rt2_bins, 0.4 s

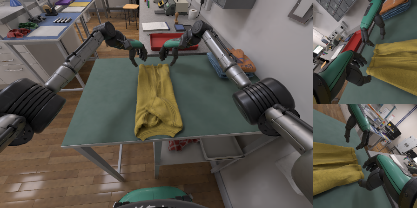R 705 -116 949, 11 12 -99, 66 73 17, 39, tips 15 20 124, 21 74 125, 4 74 126, -12 75 122, -27 77 110. L 705 24 952, 11 -13 -99, -65 74 -17, 40, tips 15 -20 124, 21 -74 126, 4 -74 125, -13 -75 121, -28 -77 109. Base. Head -5 45. Camera 124 -7 1314, 63 -6 -77, -9 -100 1

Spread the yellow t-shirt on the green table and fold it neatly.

0 127 126 118 128 128 128 150 128 128 128 128 128 128 128 128 128 128 128 128 128 128 128 126 129 118 128 128 128 149 128 128 128 128 128 128 128 128 128 128 128 128 128 128 128 128 128 128 128 128
